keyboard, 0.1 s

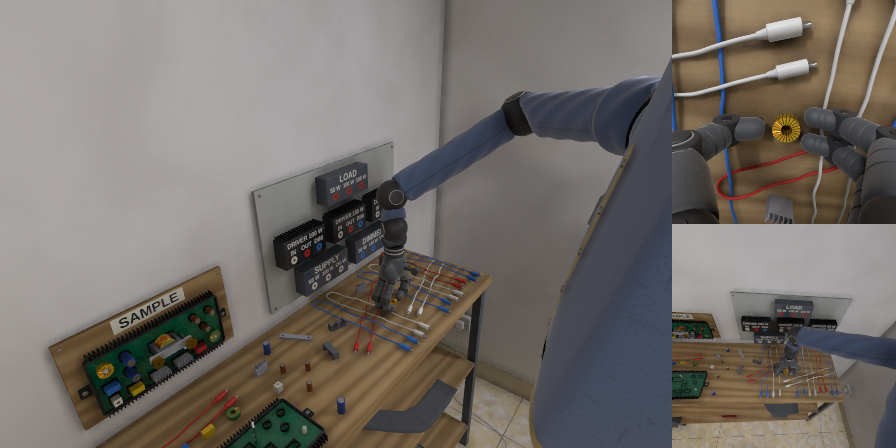R 140 745 1051, 0 100 1, -64 1 -76, 38, tips 0 -31 159, 15 30 160, -15 30 160. Base. Camera 750, -2 40 92, 100 6 0

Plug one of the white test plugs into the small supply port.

> x1
